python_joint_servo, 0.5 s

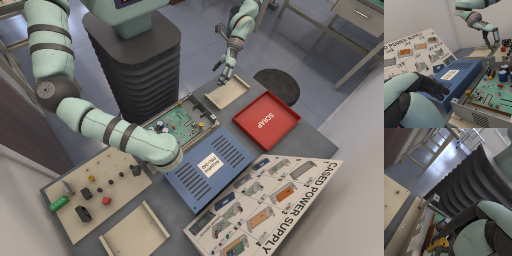R joints 58 41 -53 64 151 -142 -76, 454 -246 114, 0 1 -100, -96 28 0, 9, tips 13 27 105, 17 49 105, 3 49 106. L joints 56 74 -82 124 47 -14 66, 379 123 152, -12 -49 -86, -83 53 -18, 78, tips 12 6 104, 18 -84 105, 3 -85 106. Torso joints 322. Base. Camera 699 -352 731, -31 37 -88, 65 75 8
right.servo_j([1.010, 0.721, -0.919, 1.119, 2.629, -2.484, -1.318])
right.gripper.move(0.009)
right.move_thumb(0.013, 0.027, 0.105)
right.move_index(0.017, 0.049, 0.105)
right.move_middle(0.003, 0.049, 0.106)
left.servo_j([0.980, 1.298, -1.436, 2.165, 0.820, -0.247, 1.146])
left.gripper.move(0.078)
left.move_thumb(0.012, 0.006, 0.104)
left.move_index(0.018, -0.084, 0.105)
left.move_middle(0.003, -0.085, 0.106)
torso.move(0.322)
base.move(0.000, 0.000, 0.000)

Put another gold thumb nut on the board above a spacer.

right.servo_j([1.121, 0.534, -1.129, 0.938, 2.491, -2.504, -1.720])
right.gripper.move(0.000)
right.move_thumb(0.013, 0.038, 0.102)
right.move_index(0.017, 0.043, 0.103)
right.move_middle(0.004, 0.044, 0.104)
left.servo_j([0.979, 1.299, -1.435, 2.166, 0.820, -0.248, 1.147])
left.move_thumb(0.012, 0.007, 0.104)
left.move_index(0.018, -0.085, 0.105)
left.move_middle(0.003, -0.084, 0.105)
